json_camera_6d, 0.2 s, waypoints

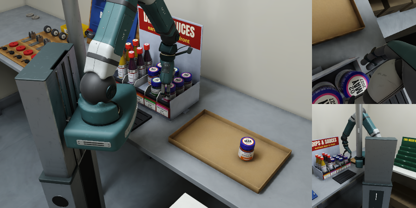R 59 -76 1491, 11 49 87, -29 85 -44, 72, tips 15 3 124, 24 90 125, 6 90 125. Base. Camera 963, -3 -81 -58
{"arm": {"position": [0.059, -0.076, 1.491], "rotation": [0.951, 0.207, -0.232, -0.292, 0.849, -0.440], "gripper": 0.072, "thumb": [0.015, 0.003, 0.124], "index": [0.024, 0.090, 0.125], "middle": [0.006, 0.090, 0.125]}, "base": [0.000, 0.000, 0.000]}

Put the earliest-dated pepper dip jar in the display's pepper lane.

{"arm": {"position": [0.059, -0.106, 1.462], "rotation": [0.951, 0.207, -0.232, -0.292, 0.849, -0.440], "gripper": 0.073, "thumb": [0.015, 0.003, 0.124], "index": [0.024, 0.091, 0.125], "middle": [0.006, 0.091, 0.125]}, "base": [0.000, 0.000, 0.000]}
